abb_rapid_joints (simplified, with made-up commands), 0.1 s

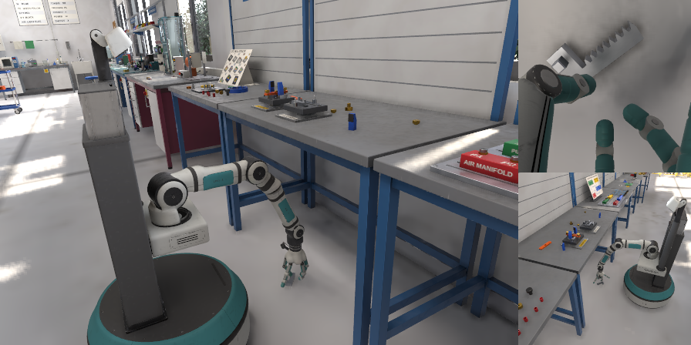R joints -7 85 70 0 24 52, 616 72 55, 0 0 -100, 71 -70 0, 37, tips 0 -26 147, 113 -37 129, 16 21 147, -15 22 146, -113 -37 129. Torso joints 201. Base. Camera -99 -1179 1150, 38 86 -35, 90 -42 -6
MoveAbsJ [-7.5,85.1,70.2,-0.4,24.5,52.4], v10, fine, tool0;
g_MoveTo 36.8;
Set_thumb [0.0,-26.4,146.7];
Set_index [112.7,-36.7,129.3];
Set_middle [15.6,21.3,146.6];
Set_ring [-15.4,21.5,146.5];
Set_little [-112.9,-36.8,129.0];
Set_torso [200.7];
Set_base [0.0,0.0,0.0];

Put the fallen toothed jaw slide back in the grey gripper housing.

MoveAbsJ [-8.1,85.0,71.0,-0.5,23.8,55.2], v40, fine, tool0;
g_MoveTo 37.0;
Set_thumb [0.0,-26.6,146.9];
Set_index [112.4,-36.1,128.9];
Set_middle [15.7,21.3,146.5];
Set_ring [-15.4,21.7,146.4];
Set_little [-112.8,-36.7,129.1];
